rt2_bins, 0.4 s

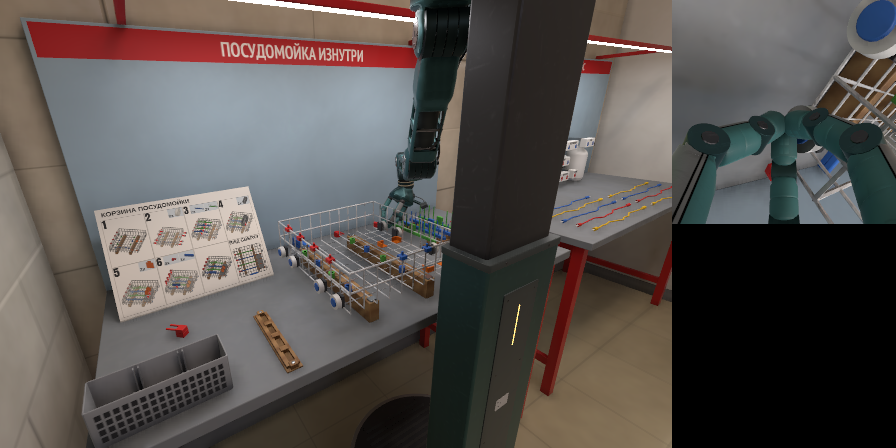R 433 -157 76, 1 58 -81, 2 81 58, 0, tips 0 -7 153, 7 4 152, -7 4 153. Base. Camera -477 596 505, 81 -47 -34, -51 -86 -4

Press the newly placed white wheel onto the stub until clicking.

0 127 122 130 128 128 128 206 128 116 129 137 133 129 118 134 129 128 128 128
